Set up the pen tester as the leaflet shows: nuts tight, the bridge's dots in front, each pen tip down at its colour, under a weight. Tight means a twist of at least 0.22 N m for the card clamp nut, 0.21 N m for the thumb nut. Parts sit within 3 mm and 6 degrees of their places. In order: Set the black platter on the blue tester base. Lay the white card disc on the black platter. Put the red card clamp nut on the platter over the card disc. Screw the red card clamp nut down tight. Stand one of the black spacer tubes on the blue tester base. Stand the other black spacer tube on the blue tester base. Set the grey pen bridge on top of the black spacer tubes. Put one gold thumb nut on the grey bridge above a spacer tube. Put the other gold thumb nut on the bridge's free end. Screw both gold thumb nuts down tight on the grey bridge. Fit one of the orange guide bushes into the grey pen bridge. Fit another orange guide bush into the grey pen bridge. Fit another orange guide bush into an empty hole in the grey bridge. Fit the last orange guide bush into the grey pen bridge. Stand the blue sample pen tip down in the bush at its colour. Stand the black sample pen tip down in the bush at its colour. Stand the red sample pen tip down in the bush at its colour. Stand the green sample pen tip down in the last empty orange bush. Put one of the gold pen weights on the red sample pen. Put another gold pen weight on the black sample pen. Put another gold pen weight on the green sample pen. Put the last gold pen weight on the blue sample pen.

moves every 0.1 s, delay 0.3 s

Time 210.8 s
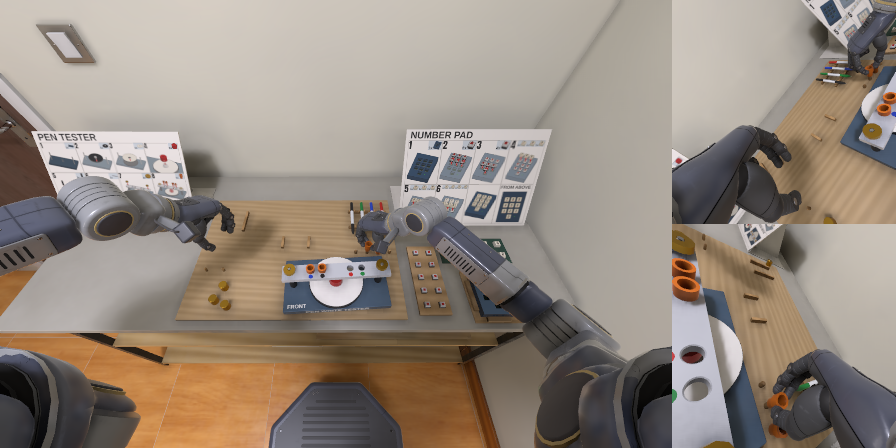C552 R522652351500600500430501571013t515532624i524558625m506560625r491540559l479539553e593609276 L434616331500600500462500407038t515480625i524426625m506427625r490460566l479461559e373542250 E500552

R485465472500516500500r499501499l500501499
R484468472500515500500
R484475472500513500500
R485484473499510500500r500501499l500501500
R487494476499507500500
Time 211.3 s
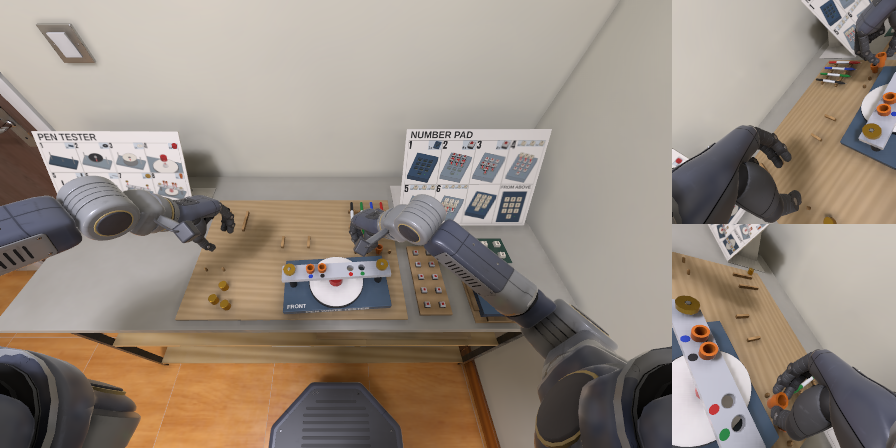C552 R515634339500600500447500585013t515532624i524558625m506560625r490542557l478541551e593610277 L434615331500600500462500407038t515480625i524426625m506427625r490460566l479461559e373542250 E500552

R490502481500504500500e493503502
R494507487
R498506493
R500503497
hold
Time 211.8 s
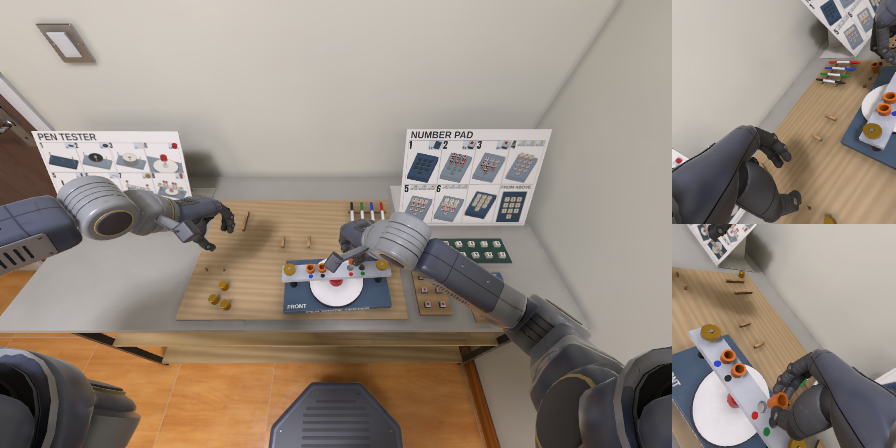C552 R508630327500600500460500592013t515532624i524558625m506560625r490543556l478542551e587612280 L434615331500600500462500407038t515480625i524426625m506427625r490460566l479461559e374542250 E500552

hold
hold
R500500499499500499500
R500503500498500498500
R499505501497500497500
R500505501
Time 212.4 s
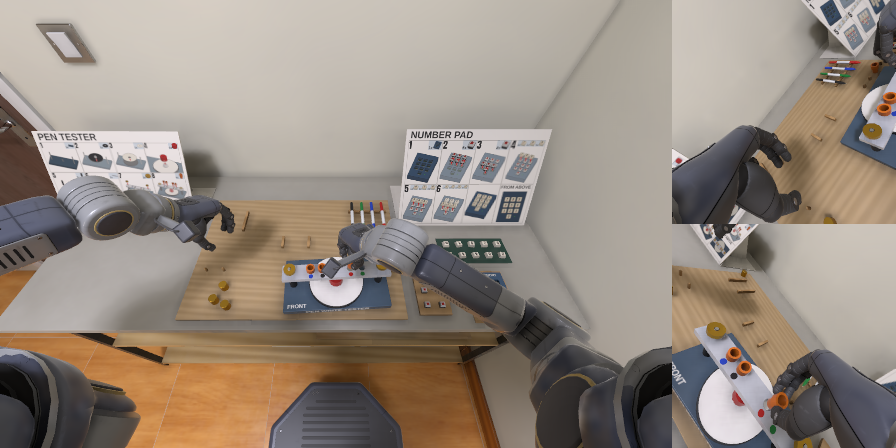C552 R508631326500600500460500592013t515532624i524558625m506560625r490543556l478542551e587613279 L434615331500600500462500407038t515480625i524426625m506427625r490460566l479461559e374542250 E500552

R500505500
R501505499
R501505498
R501505499
R501505499
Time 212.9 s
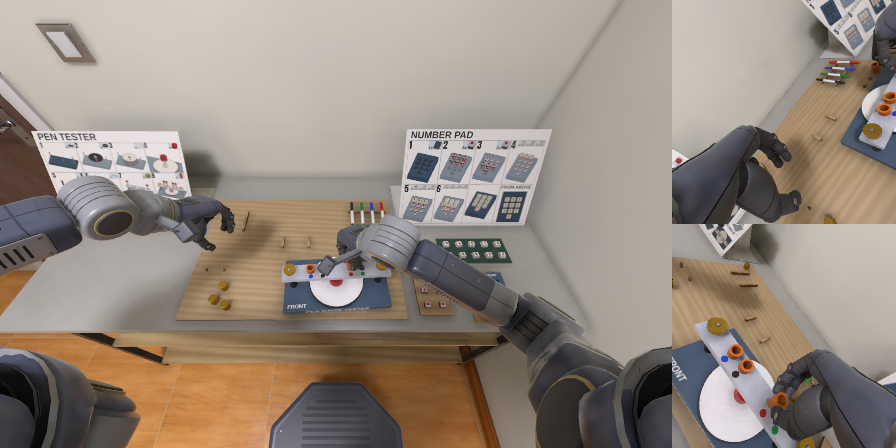C552 R508634326503600496460505592013t515532624i524558625m506560625r490543556l478542551e586612281 L434615331500600500462500407038t515480625i524426625m506427625r490460566l479461559e374542250 E500552

R501505499t503515495
R500505499
R500504499
R501504498
R501503498
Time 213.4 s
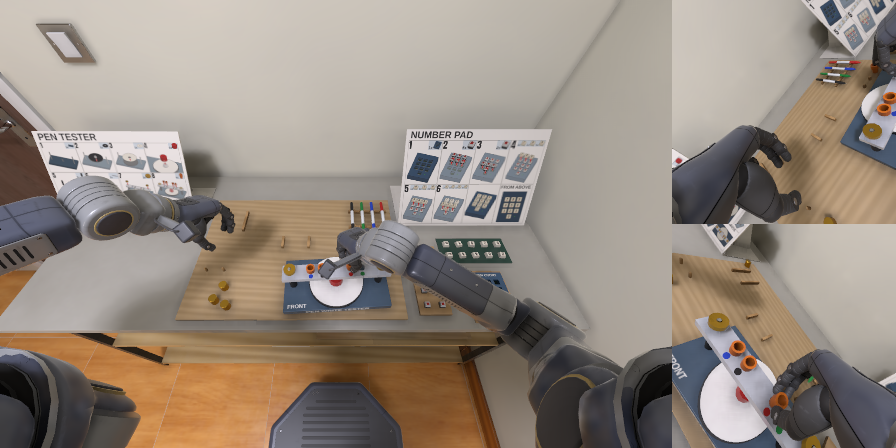C552 R508637326503600496460504592013t515532624i524558625m506560625r490543556l478542551e586613279 L434615331500600500462500407038t515480625i524426625m506427625r490460566l479461559e374542250 E500552

hold
hold
Rt501508498i498495499m500496499
Rt500501500i500499500m500499500
Rt500499500i500501500m500501500
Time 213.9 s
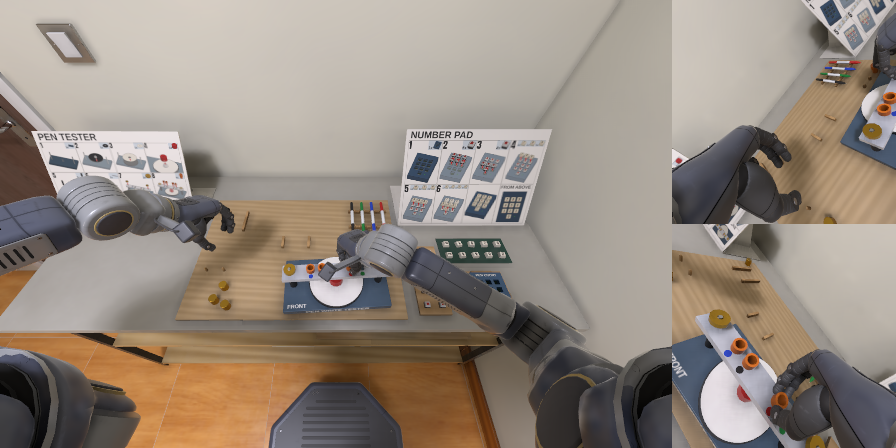C552 R508638326503600497460504592013t515532624i524558625m506560625r490543556l478542551e586614277 L434615331500600500462500407038t515480625i524426625m506427625r490460566l479461559e373542250 E500552

Rt500498500i501503500m500503500
Rt501497500i500504500m500504500
Rt501493500i501511500m500508500r500499502l500499501
Rt500493500i501514500m500508500r500499504l500498504
Rt500496500i500514500m500507500l501497504
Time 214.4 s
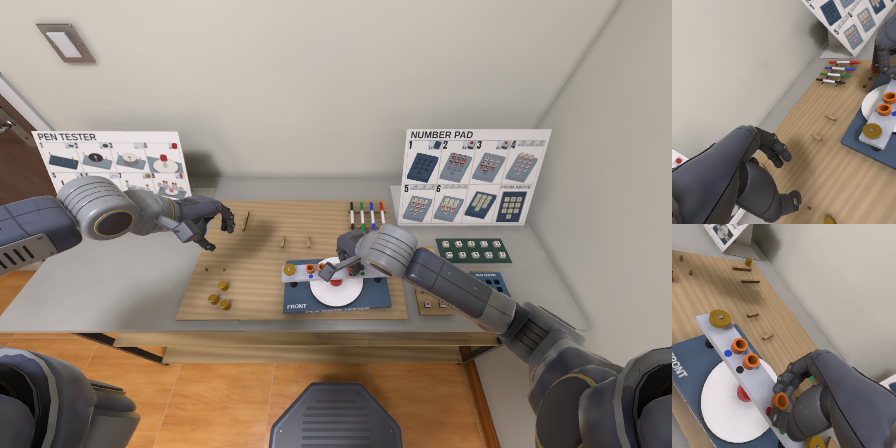C552 R508638326503600497460504592017t515529624i524559625m506563625r490543556l478542551e586614277 L434615331500600500462500407038t515480625i524426625m506427625r490460566l479461559e373542250 E500552

Ri499510500m500503500r500499506l501499505
Ri498507500
R501499499i499498501m500499500r500499505l500500503
R501497499i500495501r500500502
R502493501r500500502l500500502
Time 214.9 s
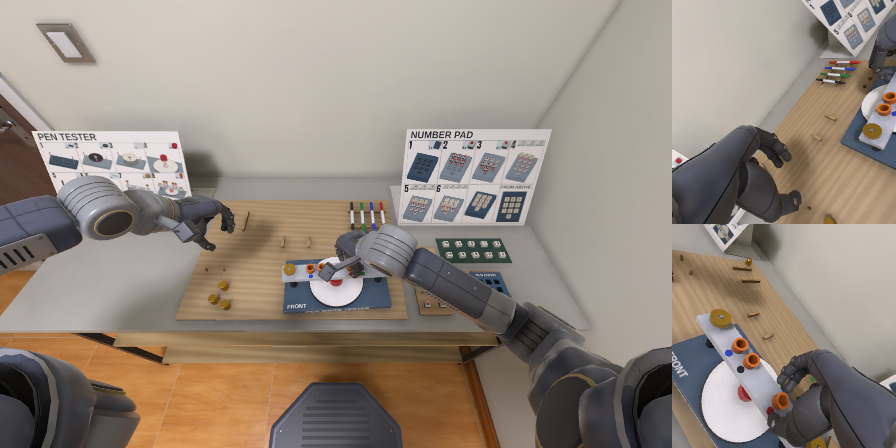C552 R508639326503600497460504592037t515522624i524576625m506572625r490541562l479539556e586614277 L434615331500600500462500407038t515480625i524426625m506427625r490460566l479461559e374542250 E500552

R506486505500499500500
R513482513500497500500i500499500
R523484524501495501500e517486503
R531495531501494501500
R533511533501492501500
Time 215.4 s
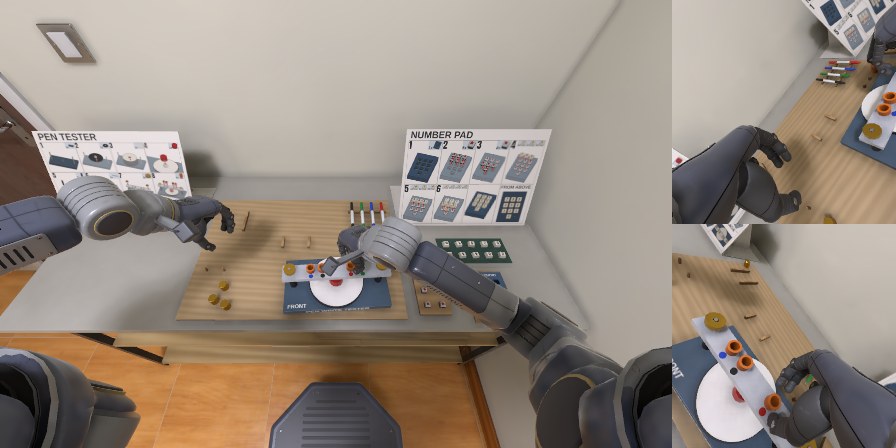C552 R509635328503600496459504591034t515522624i524572626m506571625r490540566l478539559e586613279 L434615331500600500462500407038t515480625i524426625m506427625r490460566l479461559e374542250 E500552

R530524531502491502500
R526530526502492502500
R521531520501494501500
R516528515501496501500e503501494
R511522511
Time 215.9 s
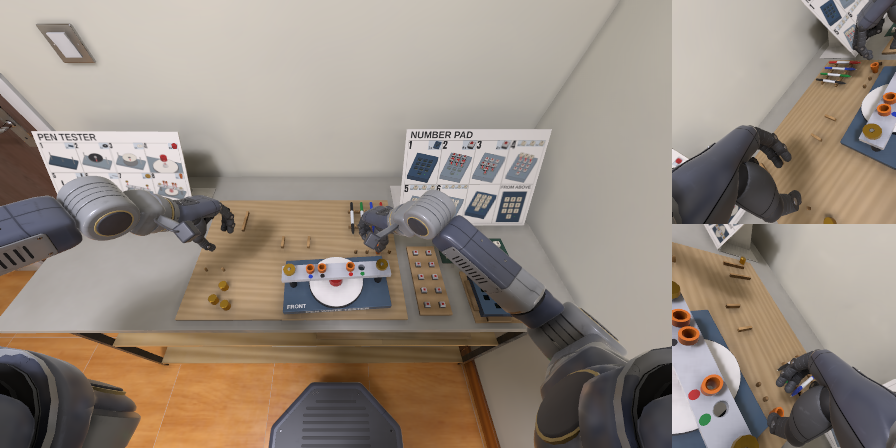C552 R524639344501600499447502585034t515522624i524571626m506571625r490540566l478539559e595609275 L434615331500600500462500407038t515480625i524426625m506427625r490460566l479461559e373542250 E500552

R508515507
R504510502
R502504500
hold
hold
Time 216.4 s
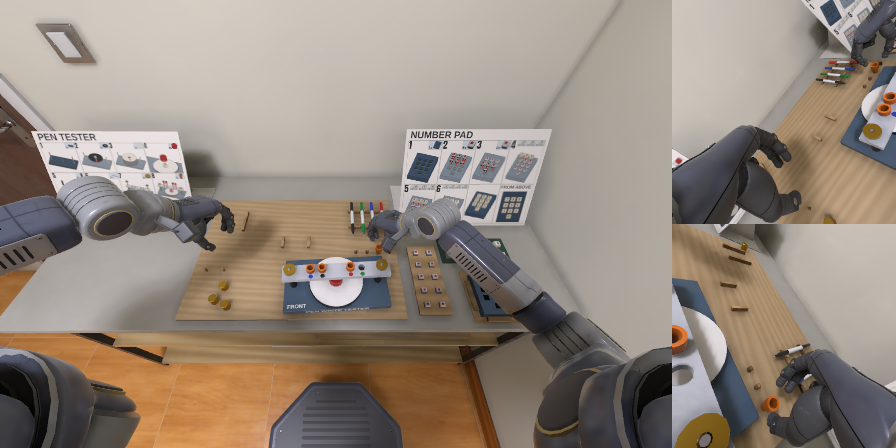C552 R531651351500600499443501582034t515522624i524571626m506571625r490540566l478539559e596610271 L434615331500600500462500407038t515480625i524426625m506427625r490460566l479461559e373542250 E500552

R500506499
R500512499
R500512499
R501509499
R501505499
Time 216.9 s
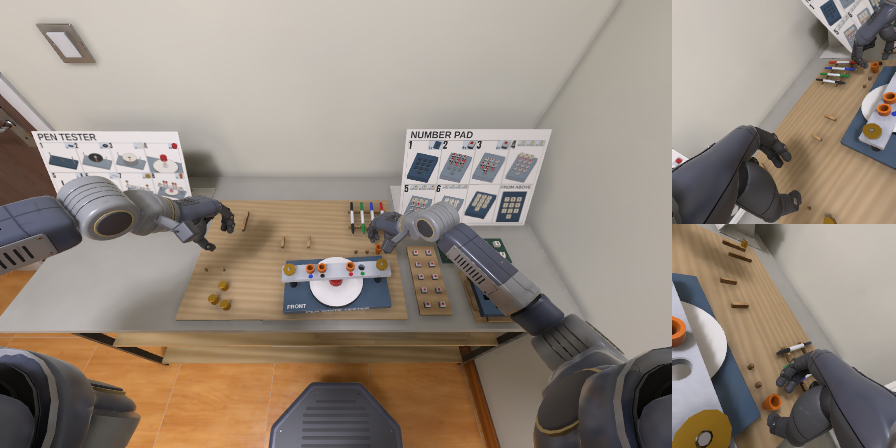C552 R531654352500600500443501582034t515522624i524571626m506571625r490540566l478539559e596611271 L434615331500600500462500407038t515480625i524426625m506427625r490460566l479461559e373542250 E500552

hold
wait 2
Rt500504500i500495500m500495500
hold
Ri500494500m500495500
Rt500503500i500494500m500495500
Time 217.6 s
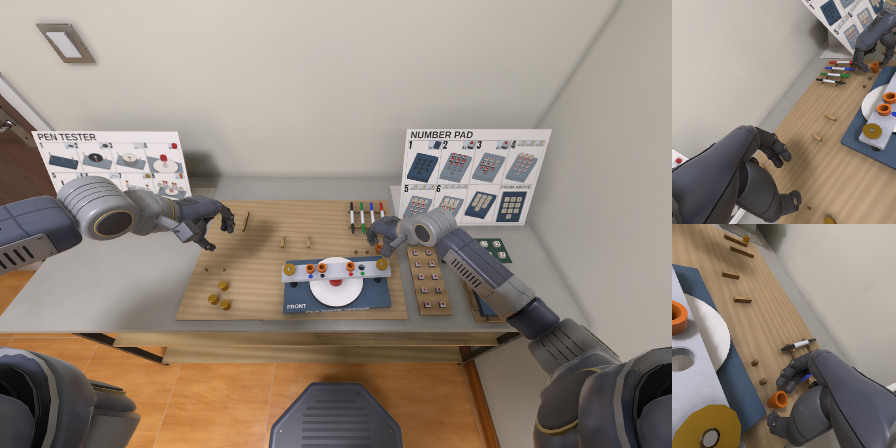C552 R531657352500600500443500582034t515522624i524571626m506571625r490540566l478539559e595612270 L434615331500600500462500407038t515480625i524426625m506427625r490460566l479461559e373542250 E500552

Rt499503500i500494500m500495500
Rt499503500i500494500m500495500
Rt500504500i500494500m500495500
Rt500504500i500494499m500495500
Rt500503499i500497499m500499499
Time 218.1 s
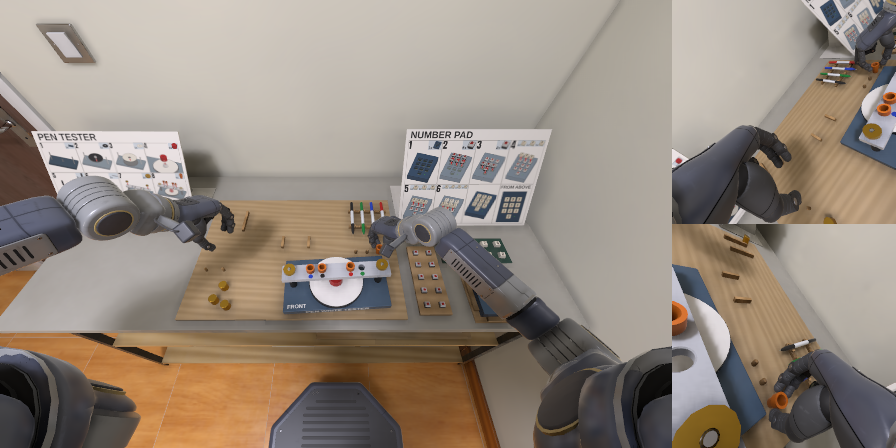C552 R531657352500600500443500582019t515528624i524561626m506562625r490540566l478539559e595612270 L434615331500600500462500407038t515480625i524426625m506427625r490460566l479461559e373542250 E500552

Rt501509498i499495498m500497498r500500498l501500498
Rt502516495i498493497m500494496r500500497
Rt502517495i498492497m500493497r500500497l501500497
R500498499t502517495i498490497m499492497r500500497
R500496499m499491497r500500497l501500498
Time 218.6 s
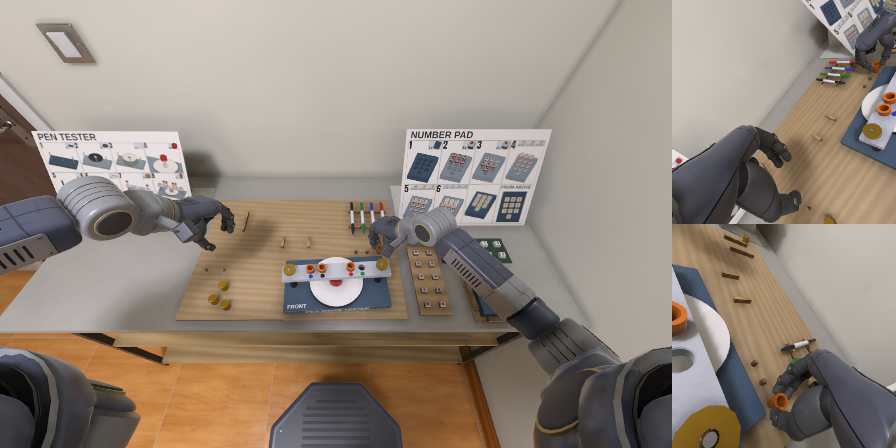C552 R531657352500600500443500582014t515530624i524558626m506560625r490540565l479539558e595612270 L434615331500600500462500407038t515480625i524426625m506427625r490460566l479461559e373542250 E500552

R501492499r500500497l500500498
R501488499r500500497l500500498
R499484497500501500500
R496479493500503500500r500501497l500501498
R493474488500508500500
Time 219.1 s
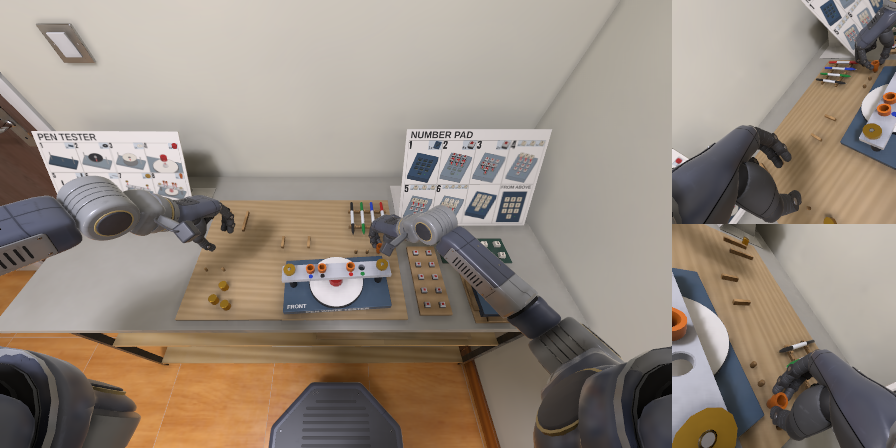C552 R531655352500600500443500582013t515531624i524558626m506559625r490540560l479539555e595612270 L434615331500600500462500407038t515480625i524426625m506427625r490460566l479461559e373542250 E500552

R491472484500513500500e498500502
R490472482500517500500r499501499l500501499
R490474483500518500500
R490477484500518500500
R490478483499517500500t501516495r500501499l500501499
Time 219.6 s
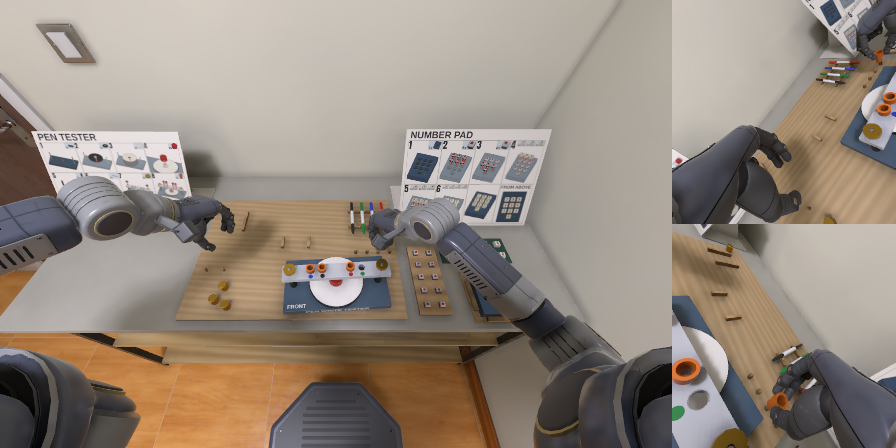C552 R528643346500600500456500590012t515531624i524558626m506559625r490541557l479541552e595612271 L434616331500600500462500407038t515480625i524426625m506427625r490460566l479461559e373542250 E500552

R488482480499517500500
R485489475500517499500
R484494473500515499500e482504512
R485497474500511500500e484503510
R488500480500507500500
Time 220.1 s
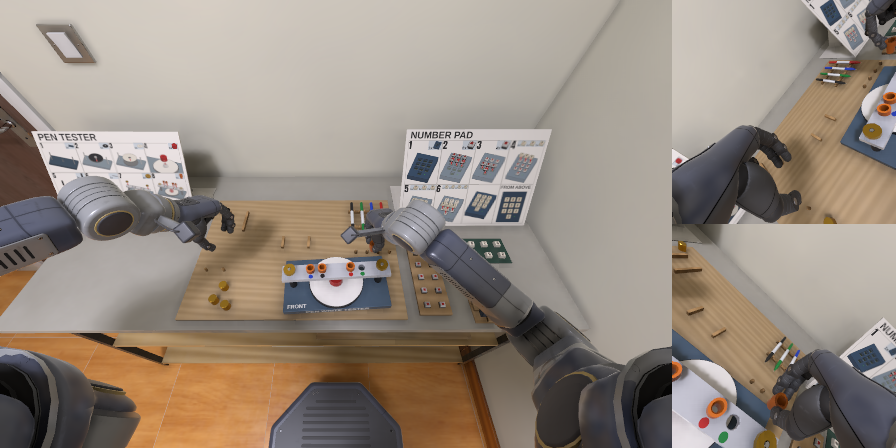C552 R522631337500600500488500599012t515531624i524558626m506559625r490542556l478542551e588614275 L434616331500600500462500407038t515480625i524426625m506427625r490460566l479461559e373542250 E500552

R492504486
R496505492
hold
hold
hold
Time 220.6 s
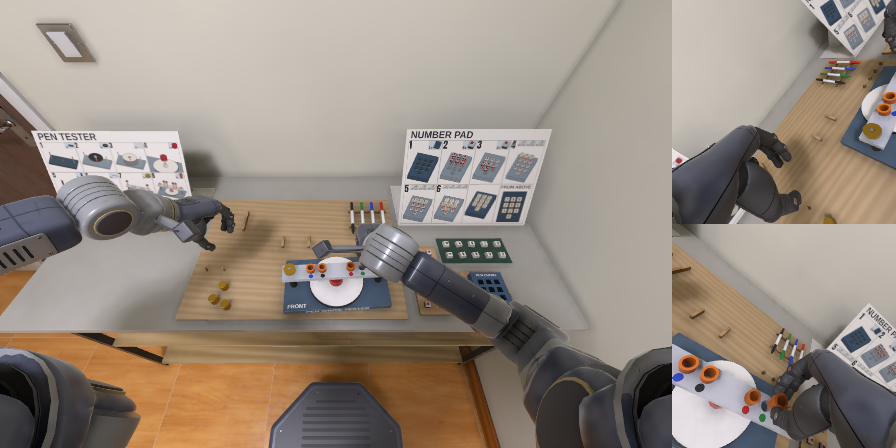C552 R515631326500600500503500600012t515531624i524558626m506559625r490542556l478542551e581616279 L434615331500600500462500407038t515480625i524426625m506427625r490460566l479461559e374542250 E500552

hold
hold
R502500499
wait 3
R500501500499500500500
R500503502497500501500
R501504502497500502500
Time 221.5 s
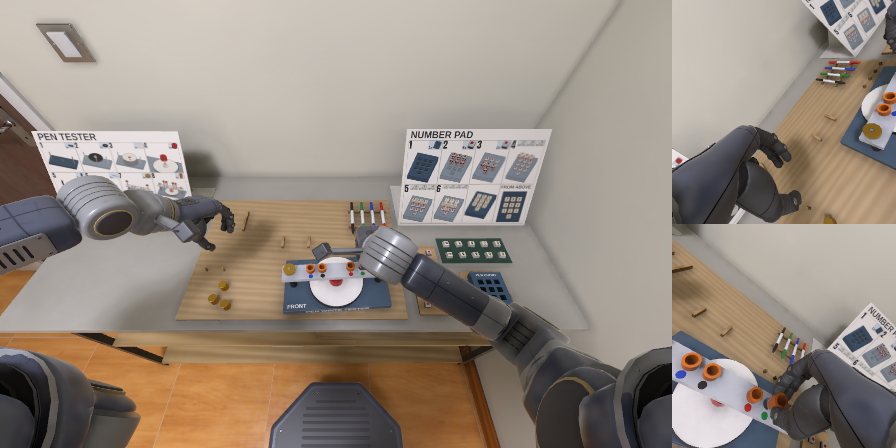C552 R515631326500600500502500600012t515531624i524558626m506559625r490542556l478542551e581617278 L434615331500600500462500407038t515480625i524426625m506427625r490460566l479461559e374542250 E500552

R501504500
R501505499
R501505499
R501505499
R501505499
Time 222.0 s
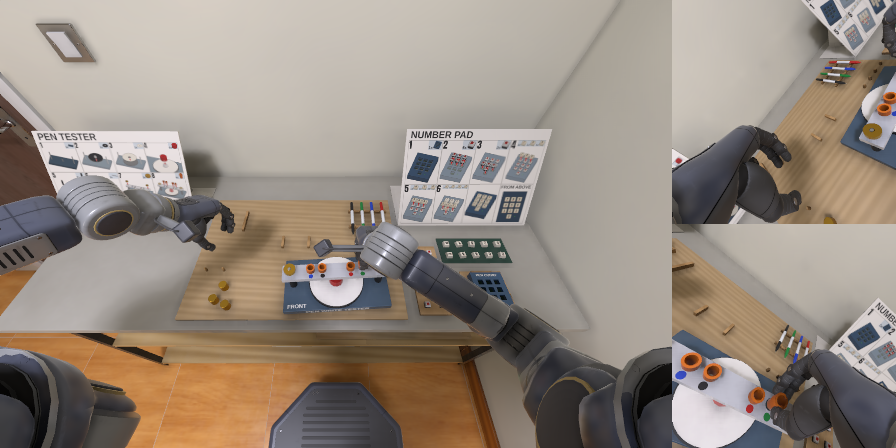C552 R515633327499600496502504600012t515531624i524558626m506559625r490542556l478542551e581617277 L434615331500600500462500407038t515480625i524426625m506427625r490460566l479461559e374542250 E500552

R501505499
R501505499
R501505499
R501504499
R500504499
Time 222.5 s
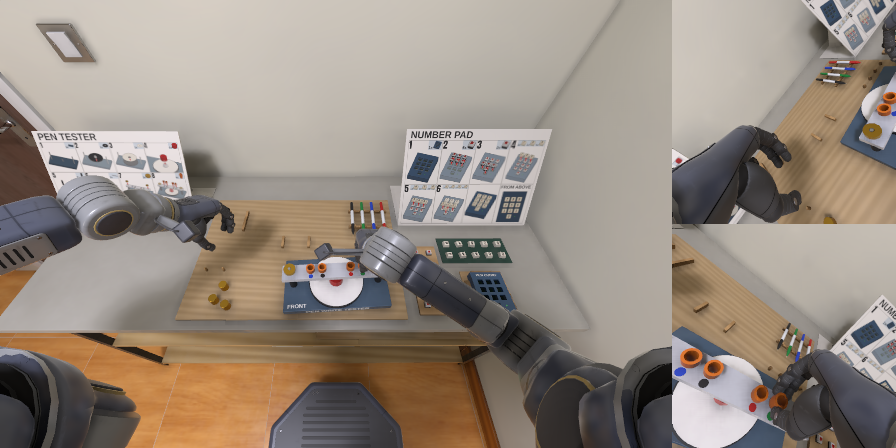C552 R515636327499600497502504600012t515531624i524558626m506559625r490542556l478542551e581618275 L434615331500600500462500407038t515480625i524426625m506427625r490460566l479461559e374542250 E500552

R500502499
hold
hold
Rt501510498i499494498m500495498
Rt500502500i500499500m500499500
Rt500499500i500501500m500501500
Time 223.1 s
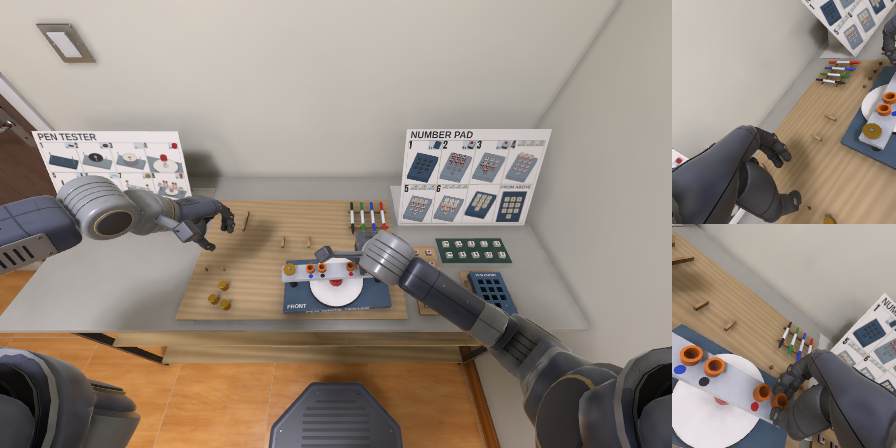C552 R515638327499600497502503600012t514531624i524557626m506559625r490542556l478542551e581619274 L434615331500600500462500407038t515480625i524426625m506427625r490460566l479461559e374542251 E500552

Rt500498500i500503500m500503500
Rt500498500i500505500m500504500
Rt501495500i500510500m500508500r500499501l500499501
Rt501494500i500514500m500510500r500497503l500500503
Rt501497500i500513500m500510500r500498506l500499504
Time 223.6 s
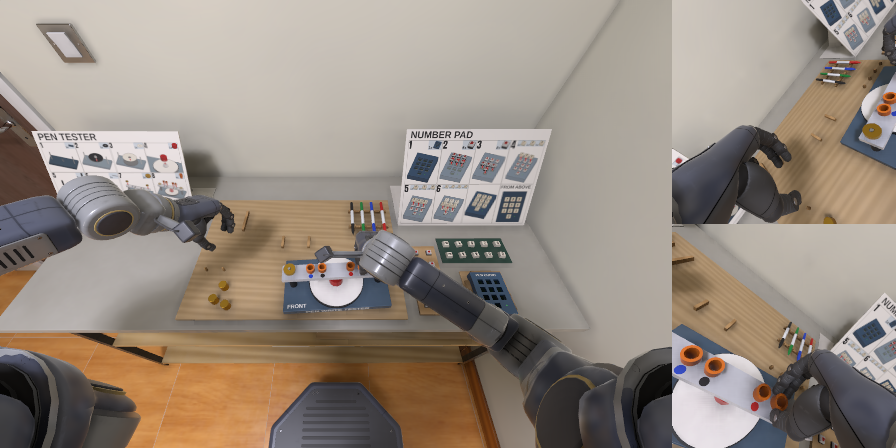C552 R515638327498600497502503600016t514528625i524558626m506560625r490542556l478542551e581619274 L434615331500600500462500407038t515480625i524426625m506427625r490460566l479461559e374542251 E500552

Rt501500500i500503500l501498506
Rt500501500i500498500m501500500r500500503
R501499499m500497500r500500502l500500502
R501497499m500497500r500500502l500500502
R502494499r500500502
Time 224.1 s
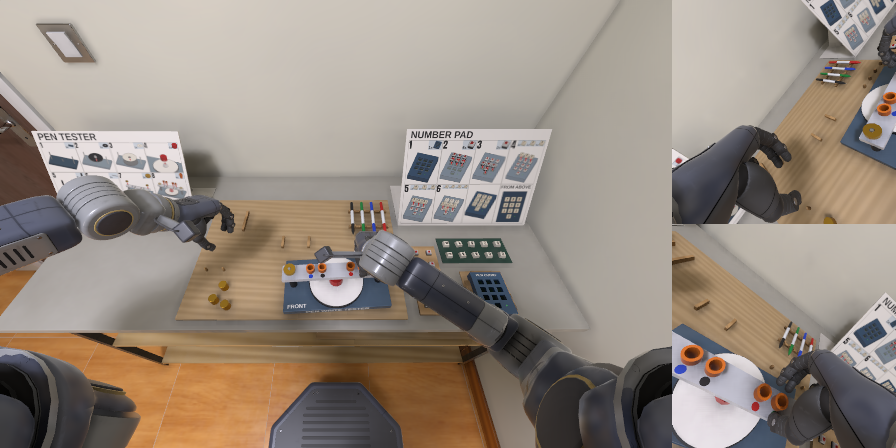C552 R515639327499600497502503600035t515523625i524573625m506572625r490540561l478541555e581619273 L434615331500600500462500407038t515480625i524426625m506427625r490460566l479461559e374542250 E500552

R505487500r500500502
R513481500500501500500r500500502l501499501e506492507
R524478501500503500500e512492503
R533477503501504500500e515493497
R539476504501505499500e517493494
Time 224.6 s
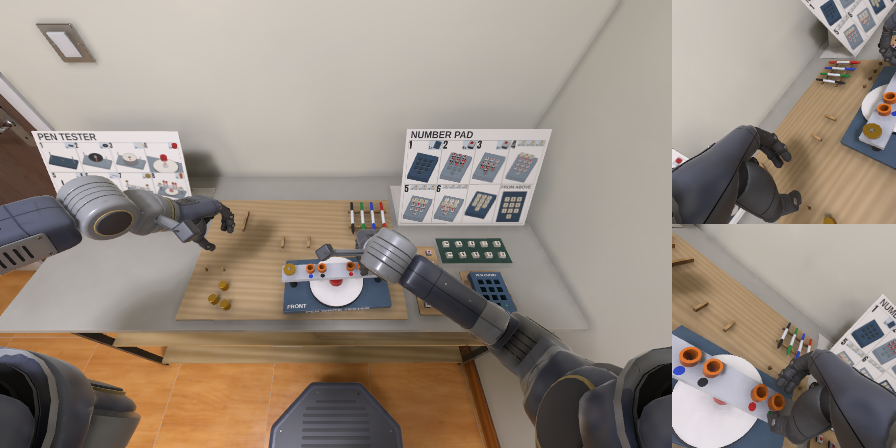C552 R516636327499600497502503600031t515523625i524570625m506570625r490540565l478540559e581618275 L434615331500600500462500407038t515480625i524426625m506427625r490460566l479461559e374542250 E500552

R542475503501505499500e518492493
R542476503501505499500e518492493
R540477503501505499500e516492494
R537479503501505499500e515491495
R532482503
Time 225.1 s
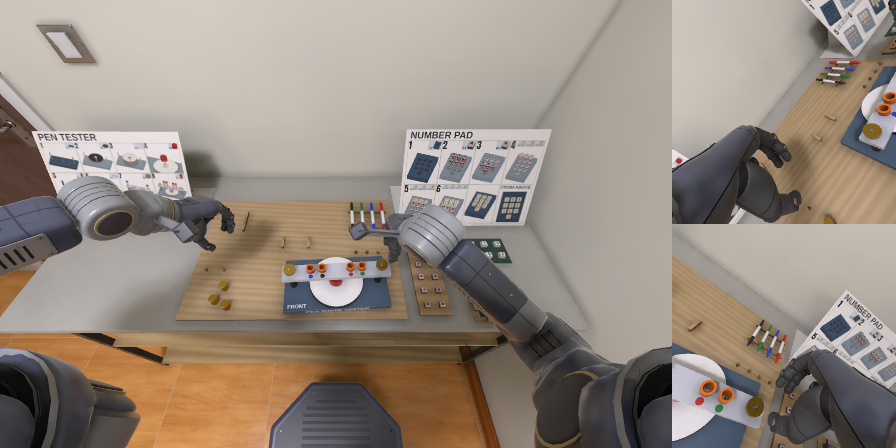C552 R533623329499600498510502600031t515523625i524570625m506570625r490540566l479539560e590614273 L434616331500600500462500407038t515480625i524426625m506427625r490460566l479461559e373542250 E500552

R526485502500502499500
R521489502
R515495501
R509499500
R504500499
